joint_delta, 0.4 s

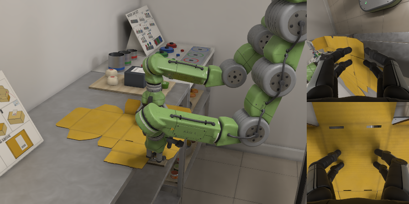R joints -20 29 -4 77 45 -127 -115, 543 -31 17, 0 0 -100, -100 0 0, 81, tips 18 -48 147, 18 48 146, -18 49 146, -18 -46 146. L joints 26 9 -4 99 105 -153 -46, 434 203 41, 4 -64 -77, 16 76 -63, 29, tips 18 23 147, 18 -22 147, -18 -22 147, -18 22 147. Torso joints 761. Base. Camera 114 1332 720, 28 -88 -39, -95 -31 3

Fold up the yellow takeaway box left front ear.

R501505491483484526485499t500500500i500500500m500499500r500497501 L528502466457412615398501t500500500i500500500m500500500r500500500 T499 B500500500
